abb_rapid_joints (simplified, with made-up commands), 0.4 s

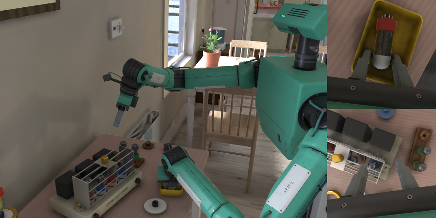R joints 80 23 -63 88 -120 103 63, 704 -109 270, 34 -4 -94, -15 -99 -1, 50. L joints 47 26 -64 104 -113 77 -29, 508 -13 26, -3 -48 -88, -100 7 0, 38. Torso joints 632. Base. Camera 677 1036 806, -12 -91 -40, -99 12 1
T_ROB_R: MoveAbsJ [79.6,23.0,-63.0,87.8,-120.4,103.3,63.0], v10, fine, tool0;
T_ROB_R: g_MoveTo 50.3;
T_ROB_L: MoveAbsJ [46.7,26.2,-63.7,104.4,-113.1,76.5,-28.8], v10, fine, tool0;
T_ROB_L: g_MoveTo 38.4;
Set_torso [632.0];
Set_base [0.0,0.0,0.0];

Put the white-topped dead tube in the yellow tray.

T_ROB_L: MoveAbsJ [51.8,25.8,-62.1,108.3,-110.0,82.7,-23.6], v150, fine, tool0;
T_ROB_L: g_MoveTo 64.2;
